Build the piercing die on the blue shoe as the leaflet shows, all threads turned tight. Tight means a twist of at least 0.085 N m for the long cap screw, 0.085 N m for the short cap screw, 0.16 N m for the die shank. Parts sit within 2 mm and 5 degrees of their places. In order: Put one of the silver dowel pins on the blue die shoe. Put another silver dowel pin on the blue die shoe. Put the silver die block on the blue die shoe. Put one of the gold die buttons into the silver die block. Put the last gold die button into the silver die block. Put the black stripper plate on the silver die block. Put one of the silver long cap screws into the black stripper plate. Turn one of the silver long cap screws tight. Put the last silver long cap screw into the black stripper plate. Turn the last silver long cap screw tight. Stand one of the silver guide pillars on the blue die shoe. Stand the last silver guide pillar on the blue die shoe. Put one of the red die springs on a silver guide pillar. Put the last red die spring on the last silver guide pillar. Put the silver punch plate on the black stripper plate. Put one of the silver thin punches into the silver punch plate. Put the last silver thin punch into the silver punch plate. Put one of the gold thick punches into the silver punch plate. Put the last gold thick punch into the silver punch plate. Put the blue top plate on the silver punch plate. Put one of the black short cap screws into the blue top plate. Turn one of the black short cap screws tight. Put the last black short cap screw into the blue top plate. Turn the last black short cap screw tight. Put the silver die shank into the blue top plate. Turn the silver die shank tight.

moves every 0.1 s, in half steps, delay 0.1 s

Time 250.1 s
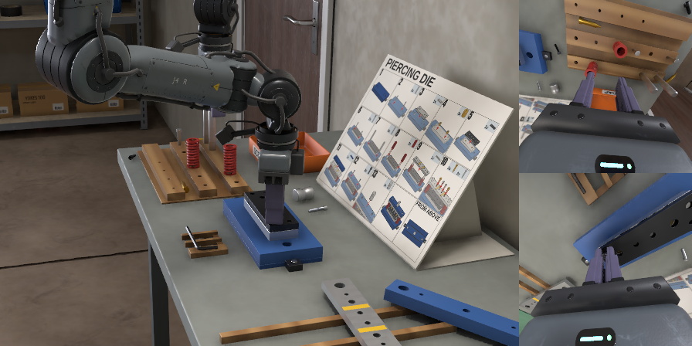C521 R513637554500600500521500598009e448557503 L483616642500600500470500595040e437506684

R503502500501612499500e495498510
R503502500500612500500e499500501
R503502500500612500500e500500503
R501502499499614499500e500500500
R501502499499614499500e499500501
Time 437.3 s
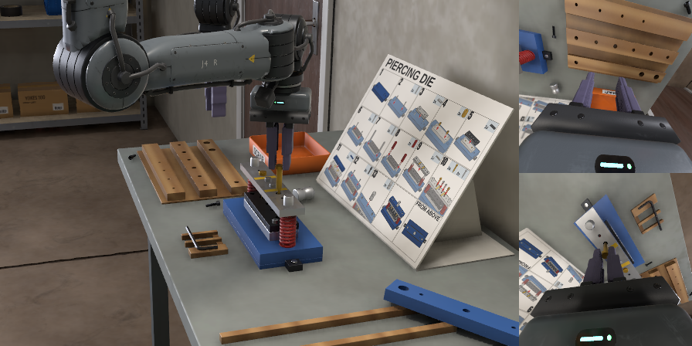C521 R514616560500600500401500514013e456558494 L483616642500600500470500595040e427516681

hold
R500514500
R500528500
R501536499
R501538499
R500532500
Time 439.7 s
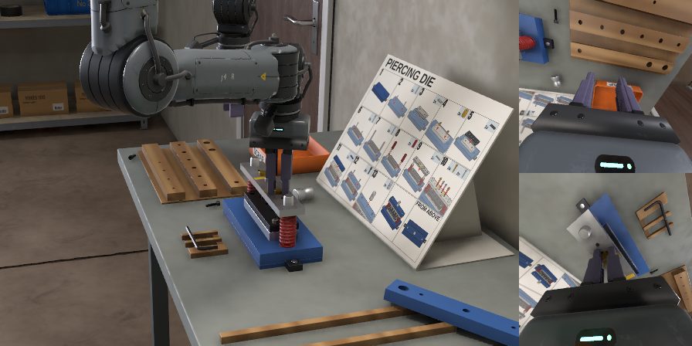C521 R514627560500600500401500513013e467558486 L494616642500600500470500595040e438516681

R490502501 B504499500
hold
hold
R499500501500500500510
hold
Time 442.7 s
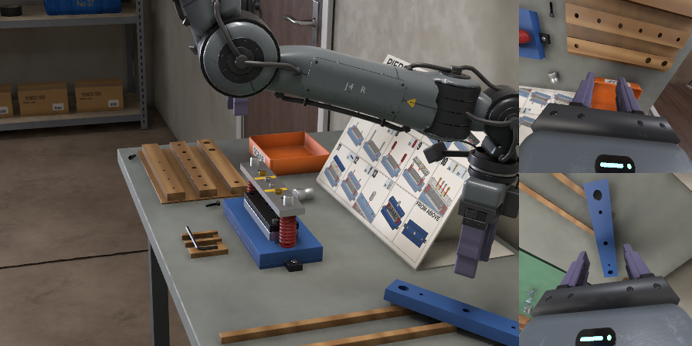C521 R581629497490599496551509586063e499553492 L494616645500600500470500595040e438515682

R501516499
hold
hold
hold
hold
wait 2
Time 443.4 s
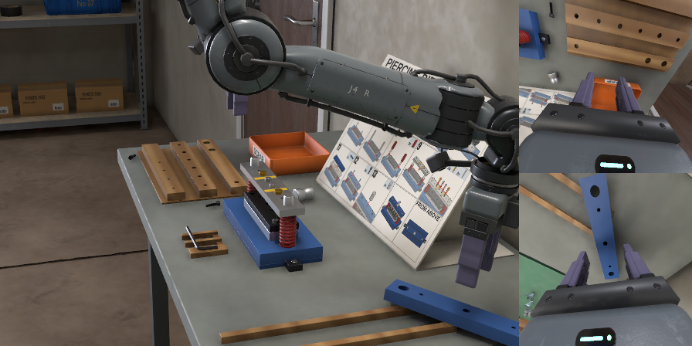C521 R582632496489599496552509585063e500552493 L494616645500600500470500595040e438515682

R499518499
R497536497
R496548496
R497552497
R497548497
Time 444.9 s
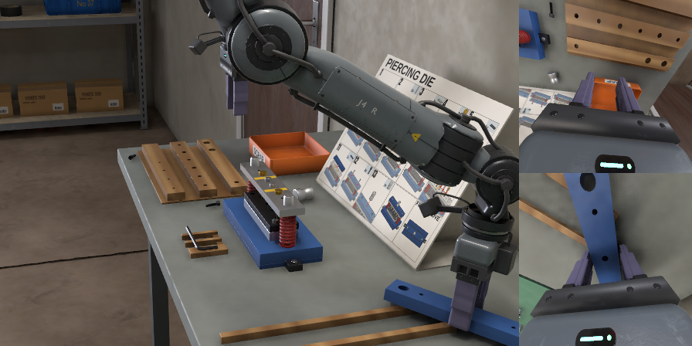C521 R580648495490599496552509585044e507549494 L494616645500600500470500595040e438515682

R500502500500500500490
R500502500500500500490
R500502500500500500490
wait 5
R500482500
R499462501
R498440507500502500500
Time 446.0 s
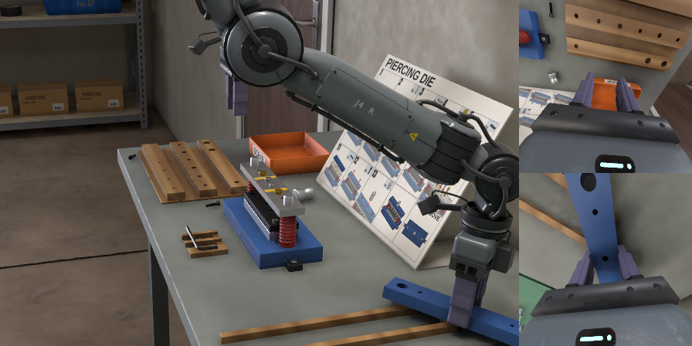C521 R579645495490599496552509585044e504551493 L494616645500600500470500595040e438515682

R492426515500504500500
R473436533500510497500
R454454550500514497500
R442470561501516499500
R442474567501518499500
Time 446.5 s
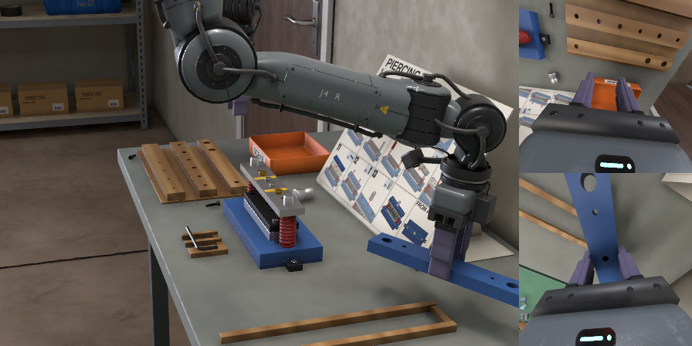C521 R572632504491600497559508580044e492555494 L494616645500600500470500595040e438515682

R442474567500518497500
R438474568500518497500
R438476568501518499500
R439476567501516499500
R442474567500516497500
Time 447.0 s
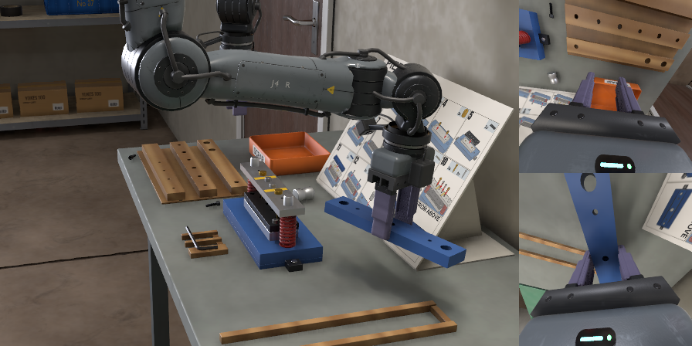C521 R555626523493600499573506568044e476558495 L494616645500600500470500595040e438515682

R439474567500518497500
R438474568500518497500
R438474568500518497500
R439474567500518497500
R439474567501518499500
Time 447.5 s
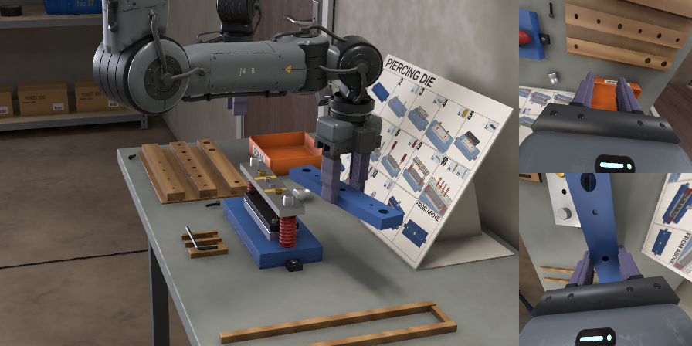C521 R536619543497600500585503553044e469558490 L494616645500600500470500595040e438515682

R439474567501518499500
R439474567500516497500
R439474567499516499500
R439476567499518499500
R445482561500516497500
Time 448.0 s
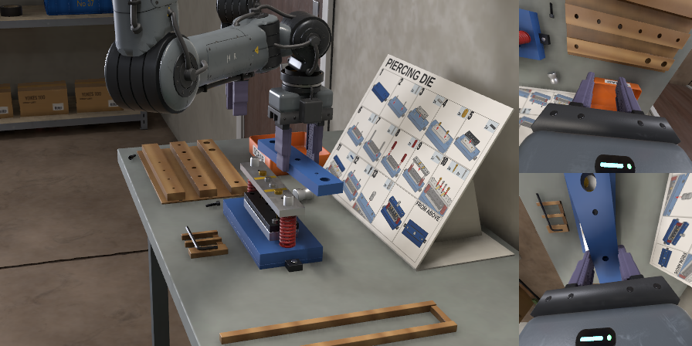C521 R520614560499600500592502539044e473558488 L494616645500600500470500595040e438515682

R452492552500514497500
R469510537
R484526521500504500500
R494526508
R499520501
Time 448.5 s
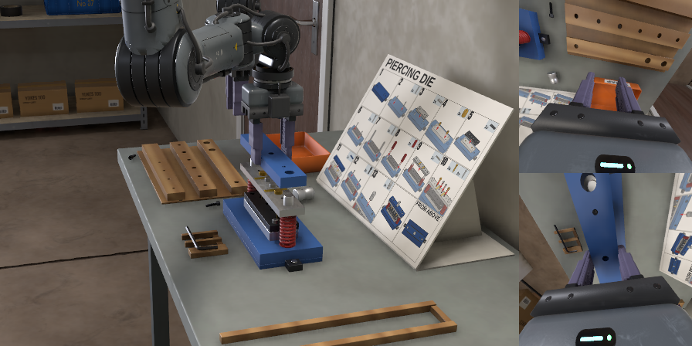C521 R511618570500600499595500530044e474558494 L494616645500600500470500595040e438515682

R503508500
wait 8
R501496501
hold
hold
R503502500
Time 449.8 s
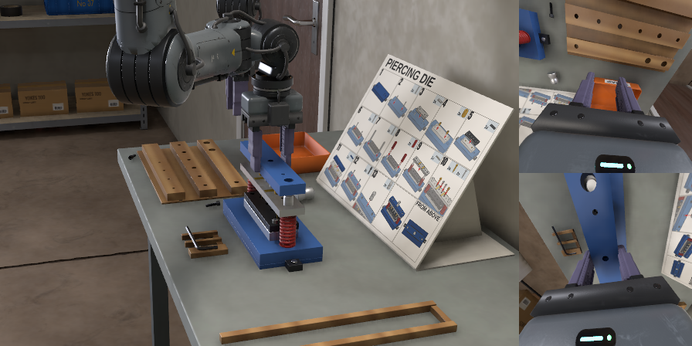C521 R511620570500600499595500530044e471558495 L494616645500600500470500595040e438515682

R503508500
R500506500
R500502500
R501502499
hold
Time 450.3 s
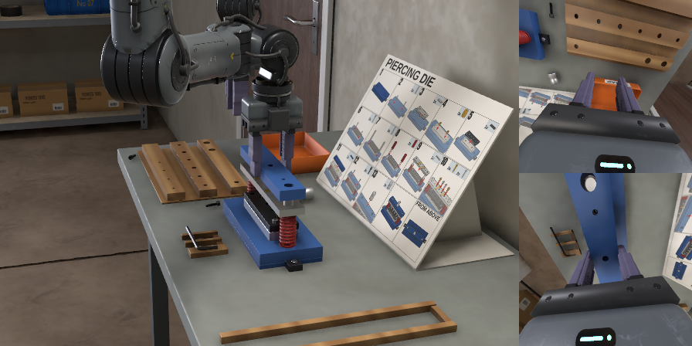C521 R511622570500600499595500530044e470558496 L494616645500600500470500595040e438515682

R501498501
hold
hold
hold
R500502500
R500508500
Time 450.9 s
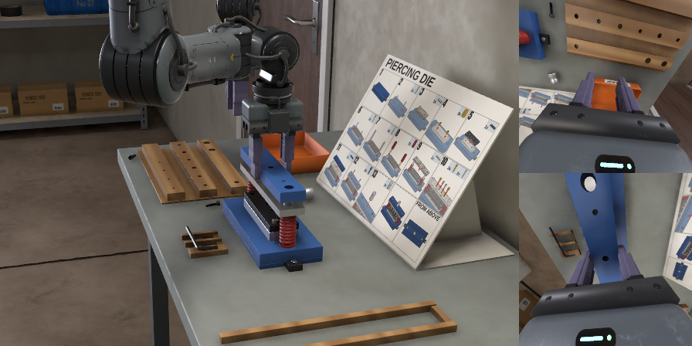C521 R511623570500600499595500530044e469558497 L494616645500600500470500595040e438515682

R501508501
R501504501
R501502501
R500502500
hold
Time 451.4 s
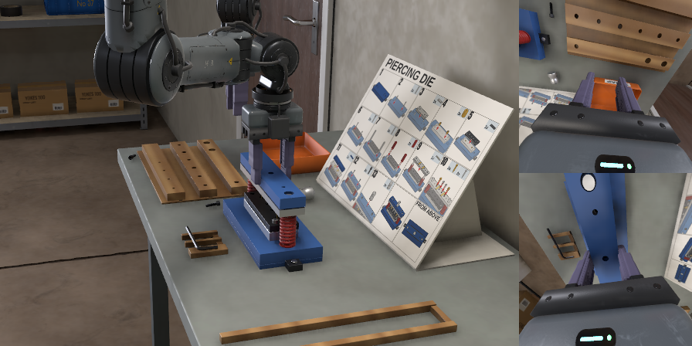C521 R511626570500600499595500530044e467558498 L494616645500600500470500595040e438515682

hold
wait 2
R504496502
R508496503 B497500500
R515496505 B493500500
R521496508 B490500500
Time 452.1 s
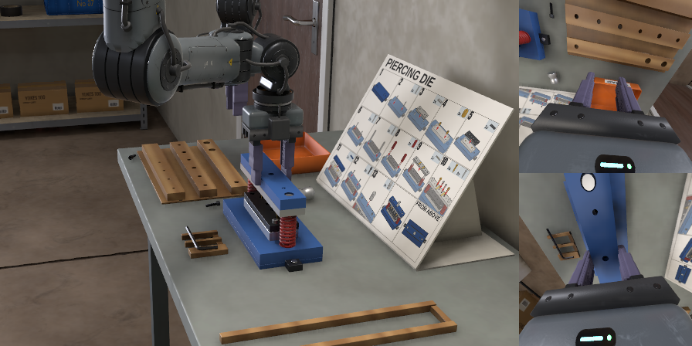C521 R511626570500600499595501530044e466558499 L494616645500600500470500595040e436515682

R524496508 B488500500
R527496508 B487500500
R525496507 B487500500
R522496507 B489500500
R518496505 B491500500
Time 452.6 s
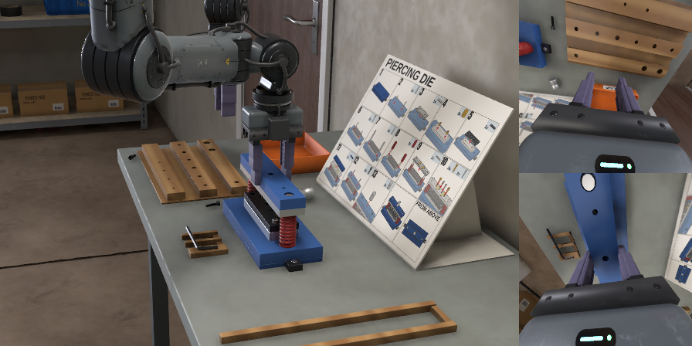C521 R511626570500600500595500530044e463558501 L488616643500600500470500595040e431515680

R513496505 B494500500
hold
hold
hold
hold
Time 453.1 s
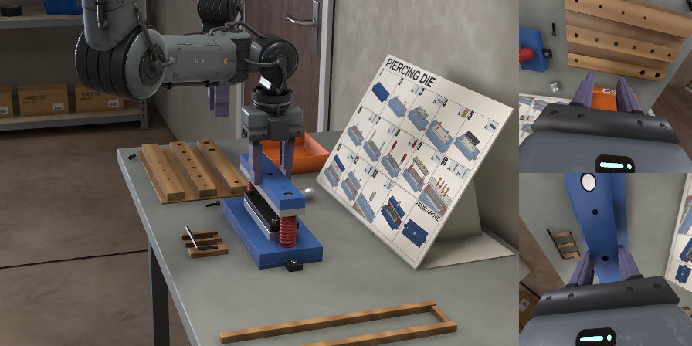C521 R511626570500600500595500530044e461557502 L485616642500600500470500595040e429515679

R500500500500500500512
hold
hold
hold
hold
hold
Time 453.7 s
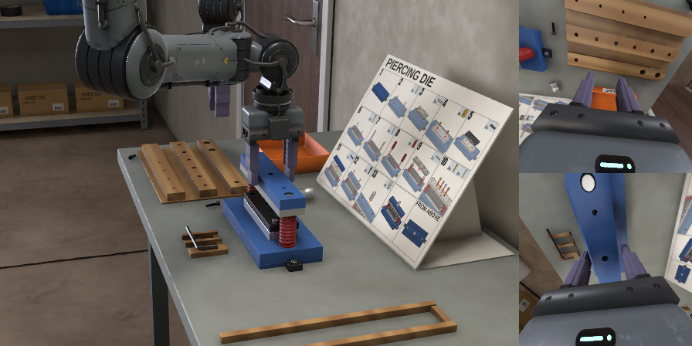C521 R511626571500600500595500530056e461557502 L485616642500600500470500595040e429515679

R500498500 L500500497500500500497
R501482499 L498508486
R502464496500496500484 L496518469
R507456478500480500500 L495530445
R512458457500458500472 L495540429
R520470424500428500500 L493548412
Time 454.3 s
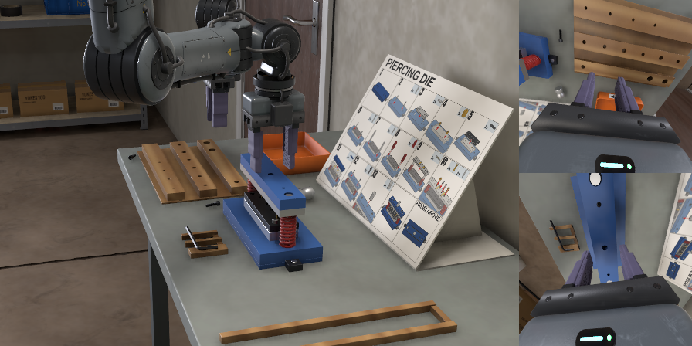C521 R512618568500600500592500540043e464558497 L484621634500600500470500595037e430519677

R524480402500404500488 L490552403
R527486391499394501500 L489552405
R530486391499392501500 L490548415
R530486394500392500500 L493538430e517536460
R529486392500392500500 L495530445e517526468
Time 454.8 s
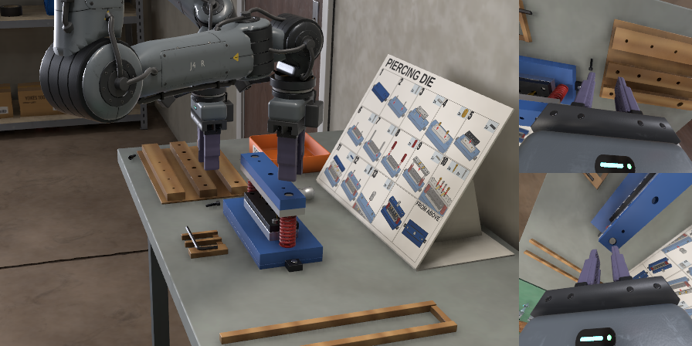C521 R519613540500600500523500597024e456558479 L482635610500600500470500595037e435534664

R527486399500398500500 L496522460
R525488409500406500500 L495514474
R522490423500420500500 L498506489
R518492437497436500500 L500502497
R512494457497456500500
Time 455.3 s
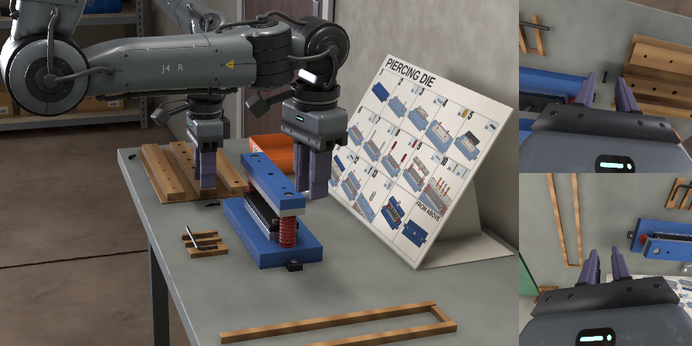C521 R525609515500600501440499580024e441556482 L481639601500600500470500595037e438538658

R507496472500472500500
R503498486500486500500
hold
hold
R501500501500500500500
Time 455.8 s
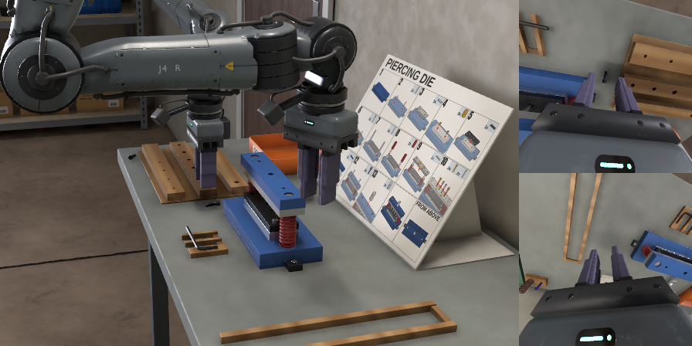C521 R527609510500600500426500568024e440556485 L481639602500600500470500595037e438538658

hold
R500500500
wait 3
R497500500
hold
R500500500
hold
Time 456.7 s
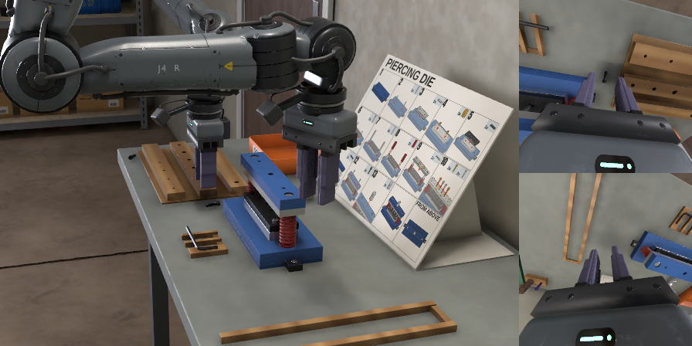C521 R526609510500600500426500568024e440556485 L481639602500600500470500595037e438538658

hold
L500514500500500500482
L500528500
L499536501500498500500
L499538501
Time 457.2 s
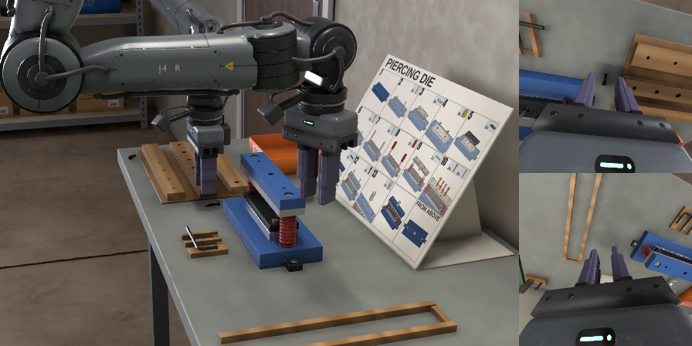C521 R527609510500600500426500568024e440556485 L481643602500600500470500595035e438539657

L500536500
L501528499
L500520500
L500514500
hold
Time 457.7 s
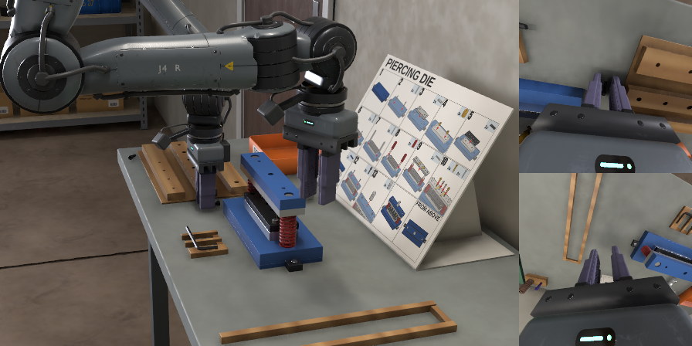C521 R527609510500600500426500568024e440556485 L481651602500600500469500595019e438541654

hold
L500500500500500500481
hold
hold
L500498500
hold
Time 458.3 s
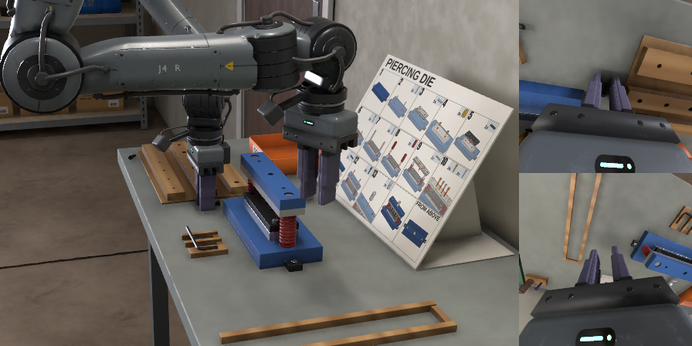C521 R527609510500600500426500568024e440556485 L481652602500600500469500595014e438542653

hold
hold
hold
L500482500
L501462499500502497500
L503452494505510487500e495480527
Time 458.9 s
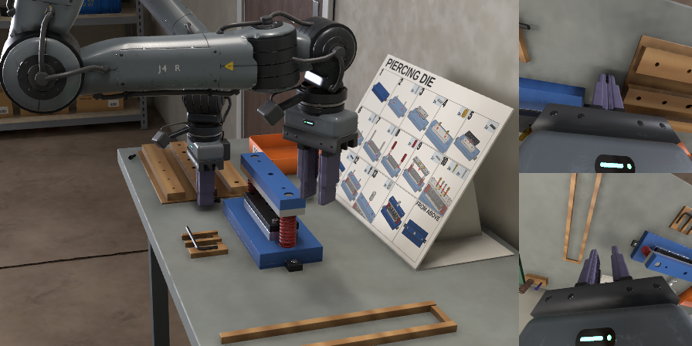C521 R527609510500600500426500568024e440556485 L481649602501600500469500595003e438541654

R499500501 L505454487507518478500
R493498510 L507464480507522469500
R486498518 L505474476506524465500
R484500521 L507478475506526462500
R480498526 L508478473505528461500
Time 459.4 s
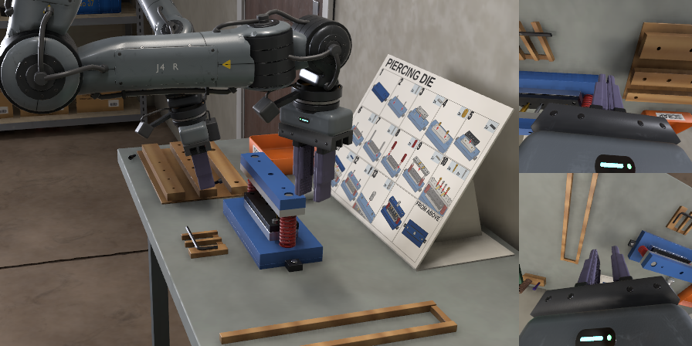C521 R524609513500600500426500568024e439556483 L482638596529596503490500600003e437534663

R473496536 L508478473500528459500
R468498542 L507476475499528460500
R462498554 L508472471498532456500e493516487
R449494574 L510466461491538446500e448530482
R432494589 L506460454487542439500e441528483
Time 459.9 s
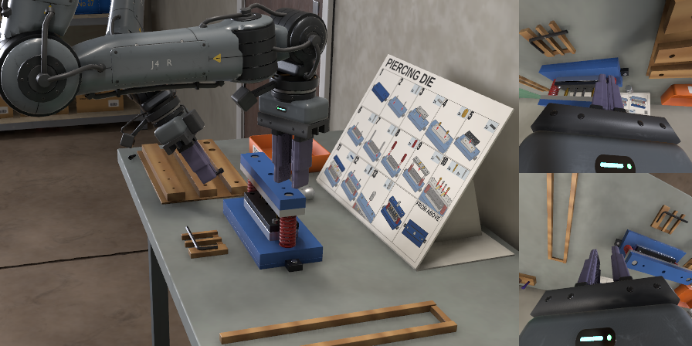C521 R516608525500600500426500568024e438555478 L484632588559580489516501599003e441534662

R429494595 L504454451483544434500e451520485
R434494596 L504454448477546437500e474516486
R432494598 L499458449474544445500e488516484
R432494595 L498462456474538454500e489516483
R437494588 L494468464475530464500e494516481
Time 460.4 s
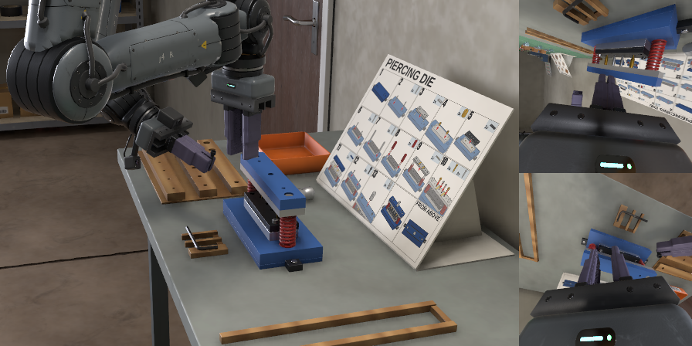C521 R497606551500600500426501568024e448557474 L485620575579534449554500584003e431539659

R444494578 L495476474479524474500e502514482
R455494566 L498484483487518482500
R467496550 L499492490492510491500
R477498534 L500496494496504496500
R485498519 L500498497
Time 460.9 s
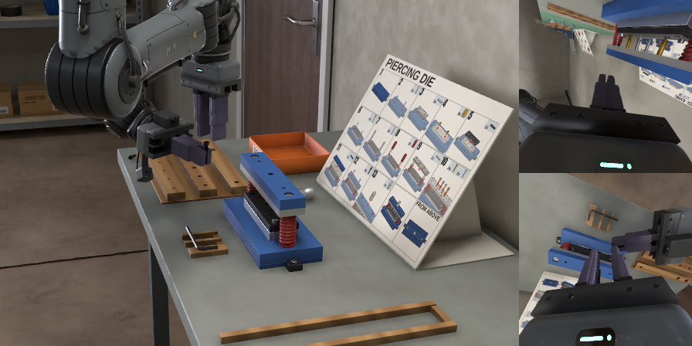C521 R485605568500600500426500568024e456558482 L484615570573511433568500574003e430542655

R494498508
hold
hold
hold
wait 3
R499510501
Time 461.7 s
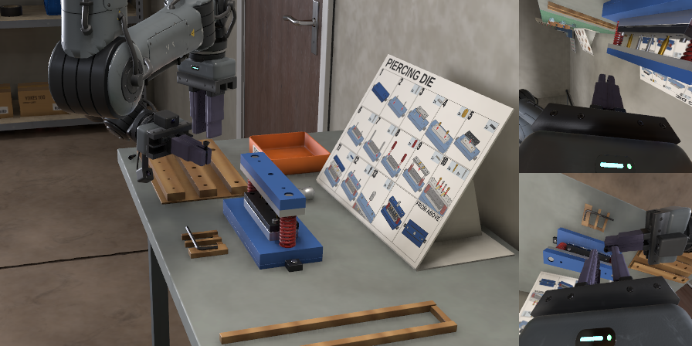C521 R483605570500600500426500568024e456558484 L484615570573511433568500574003e430543654

R497522500
R499522499
R500514500
R499506501
hold
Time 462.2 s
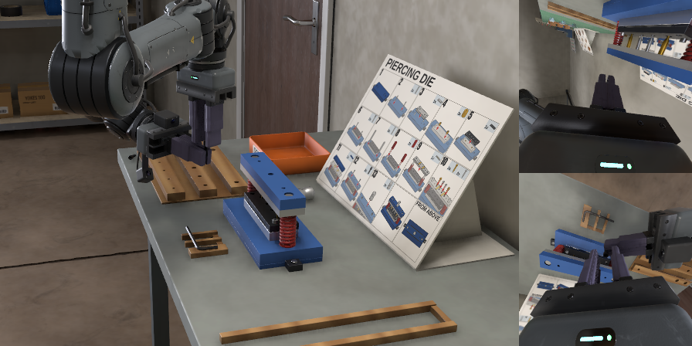C521 R483609570500600500426500568024e457558483 L484615570573511433568500574003e430543654

R500500500
R501500499500500500476
R500500500
hold
hold
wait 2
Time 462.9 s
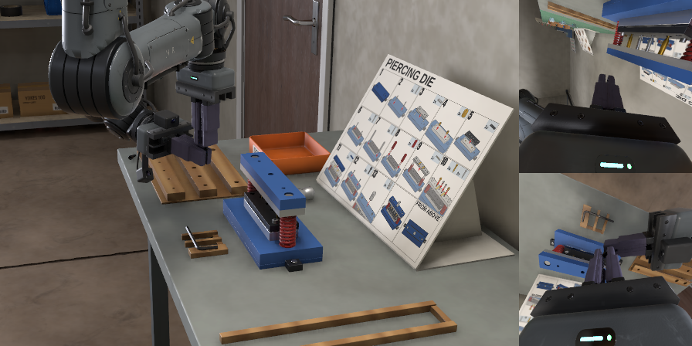C521 R483609570500600500426500568009e457558483 L484615570573511433568500574003e430543654

hold
hold
L500500500500500500514
hold
hold
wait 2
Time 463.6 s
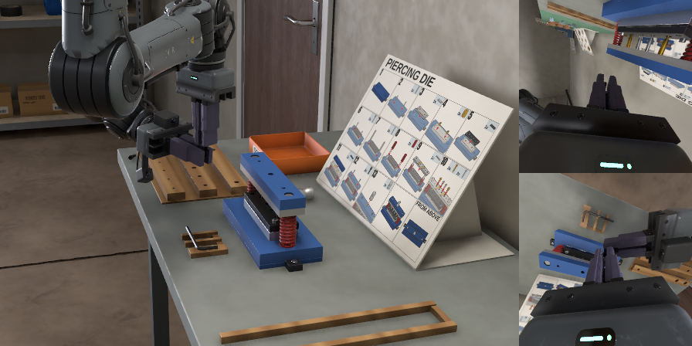C521 R483609570500600500426500568008e457558483 L484615570573511433568500574016e430543654

hold
L497500503
L493500507
L487498512
L479496516
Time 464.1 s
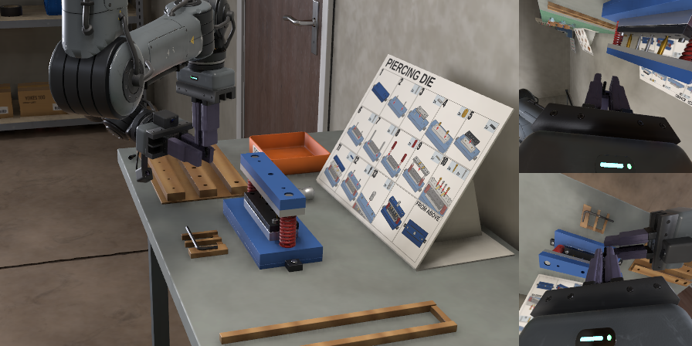C521 R483609570500600500426500568008e457558483 L483615571573511433568500574017e430542655

L475496523
L471496527
R504500499500490500500 L467502535504506504509
R510500496500474500500 L464514549514516515500
R519500494500456500500 L460524569523526522514e498426575
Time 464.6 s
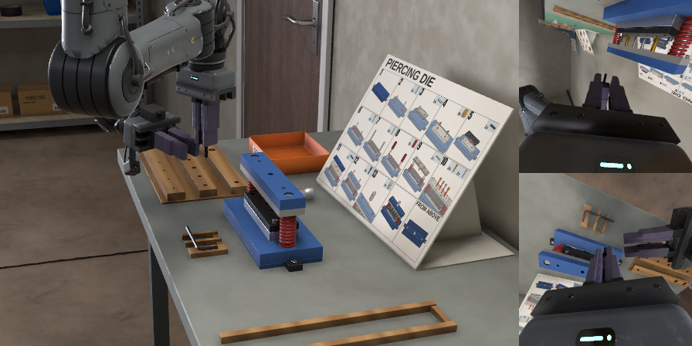C521 R483609570500600500423500563008e456558484 L475615578570515431570500571017e427536663

R529500490500436500500 L454528586531534525500e488406584
R532502484500418500500 L445532597538540527515e482400579
R536502483500406500500 L440532601540542526500e489406562
R542500481500398500500 L440532604543542523500e491416546
R542500481500396500500 L442534605546542520500e493430534
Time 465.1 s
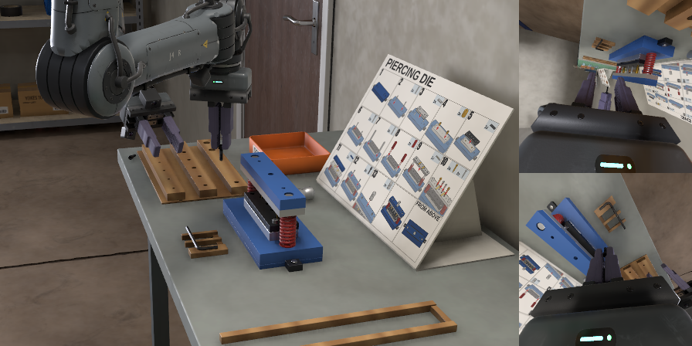C521 R491609567500600500400500506008e452558485 L463622600542549423588499548037e424516679

R541502479499396499500 L441532608546542518500e493444525
R541500479499396499500 L441532611548542513500e498456518
R542500481500396500500 L443532612550542511500e492468512
R540500482500396500500 L444530614551544508500e491476508
R542502481500394500500 L448528612549542504500e493480507
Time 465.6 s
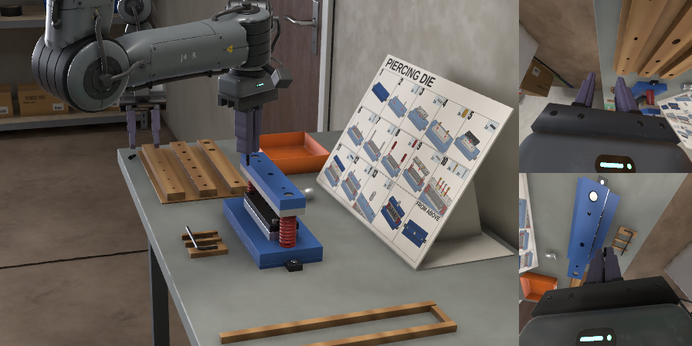C521 R502609561500600500441500420008e450558493 L447631630507583444599499511037e422501686

R542500481500394500500 L453528608547540498500e487486504
R539500483500400500500 L458524596543536496500e482496501
R535502485500408500500e513498520 L465518578536532494500
R530506486500424500500e515502502 L476514560531528493500
R522512488500446500500e519502491 L484510547527526491500
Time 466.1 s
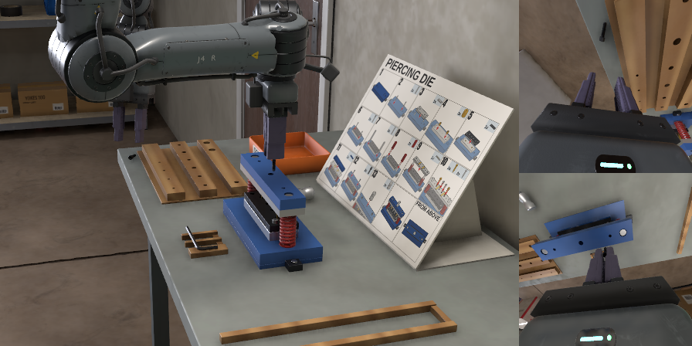C521 R513610556500600500532500405008e452557502 L435637657495598481597500476037e418498687

R513516493500468500500e520504487 L487506536522522494500
R506520497500486500500e521504481 L492504524516516494500
R501516499e515504484 L495502513510510496500
R499508499e507502493
R500502500501500499500e501502499 L501500501
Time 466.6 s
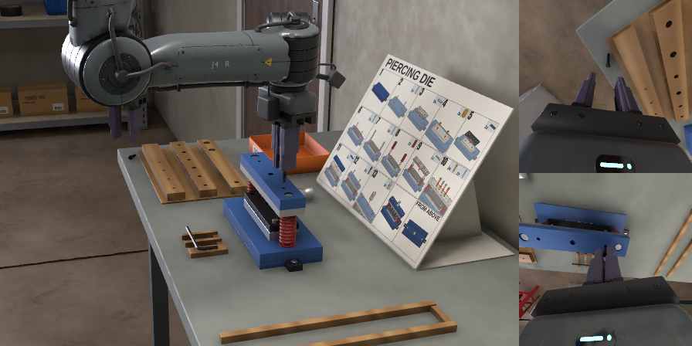C521 R516614554499600500557500418008e457558499 L432639666500600500591500459037e416498687

R501500501e501500499
hold
hold
hold
hold
R500506500
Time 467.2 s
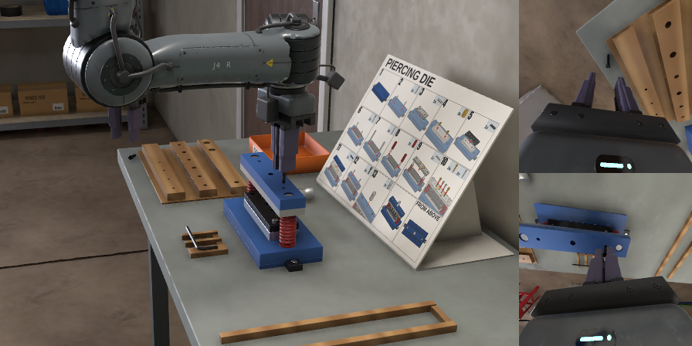C521 R516614554500600500557500418008e457558498 L432639666500600500591500459037e416498687

R500512500
R499512499
R499508501
R499506501
R500504500
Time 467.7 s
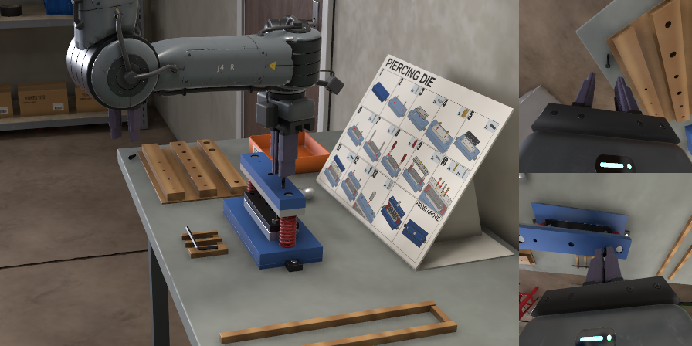C521 R516616555500600500557500418008e459558496 L432639666500600500591500459037e416498687

hold
R500502500
hold
hold
hold
